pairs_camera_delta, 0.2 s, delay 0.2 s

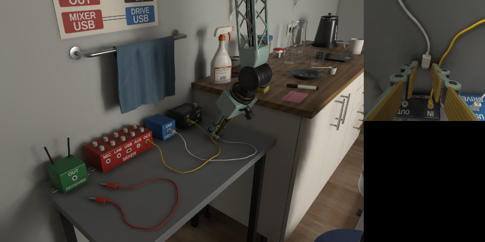R 140 42 1190, -31 57 76, -79 28 -54, 30. Camera 584, -3 -90 -43

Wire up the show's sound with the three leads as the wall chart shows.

position x=+13 y=+7 z=-16 rotation rx=-0.1 ry=+0.0 rz=+0.0
